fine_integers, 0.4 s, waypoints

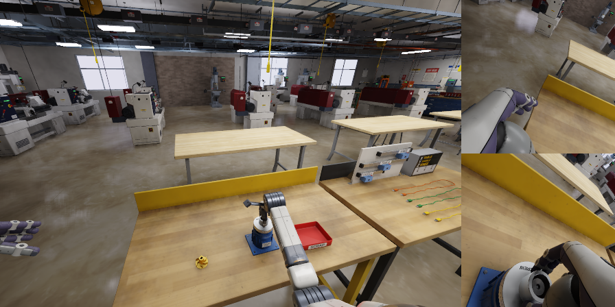R 566 -554 1009, -1 -1 -100, 79 -61 0, 37, tips 16 20 124, 24 72 125, 6 72 125, -10 40 59, -21 41 54. L 612 144 1314, 9 -81 -58, -97 -20 14, 96, tips 15 12 123, 21 -106 124, 4 -106 125, -13 -107 122, -28 -104 102. Base. Camera 125 -53 1643, 75 -53 -40, -57 -82 0
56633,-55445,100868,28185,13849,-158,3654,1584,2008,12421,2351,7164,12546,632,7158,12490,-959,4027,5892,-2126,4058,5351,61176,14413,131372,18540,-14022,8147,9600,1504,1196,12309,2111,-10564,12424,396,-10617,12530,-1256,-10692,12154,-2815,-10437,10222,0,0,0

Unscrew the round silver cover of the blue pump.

56590,-55579,100776,19471,24710,-41,2150,1673,4175,11909,2238,6086,12329,617,6186,12193,-1045,4034,5723,-2127,4158,5151,61199,14375,131433,18551,-14024,8143,9600,1503,1195,12310,2112,-10562,12425,396,-10616,12531,-1257,-10692,12153,-2815,-10435,10223,-13,-21,-6
